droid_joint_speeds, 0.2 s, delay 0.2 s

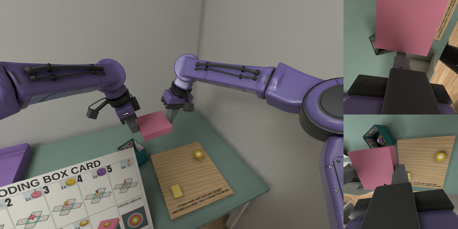R joints 128 18 51 71 -14 -82 41, 602 -74 261, 9 27 -96, 31 -92 -23, 0. L joints 144 1 26 76 15 -76 -30, 566 56 260, 4 -20 -98, -96 -28 1, 0. Torso joints 710. Base. Camera 136 -13 640, 79 -12 -61, -15 -99 0

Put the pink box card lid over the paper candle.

[0.00, 0.00, 0.00, 0.00, 0.00, 0.00, 0.00, 1.00, 0.00, 0.00, 0.00, 0.00, 0.00, 0.00, 0.00, 1.00, 0.000, 0.000, 0.000, 0.13]
